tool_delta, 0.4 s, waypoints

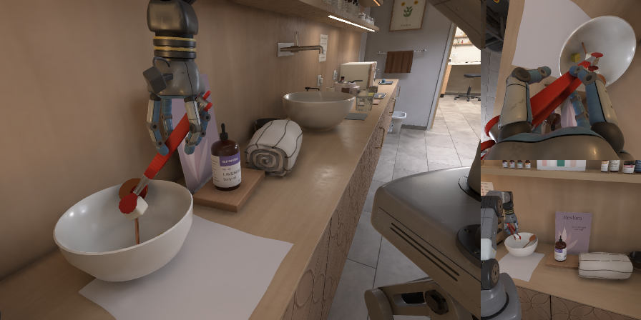R -107 129 403, -10 100 1, -66 -7 75, 40, tips 0 -29 123, 27 0 128, 0 24 128, -29 0 123. Camera 407, -2 38 92, 100 5 0

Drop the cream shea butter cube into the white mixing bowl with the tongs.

R513514551497505495485i485500496m500487496r500500500
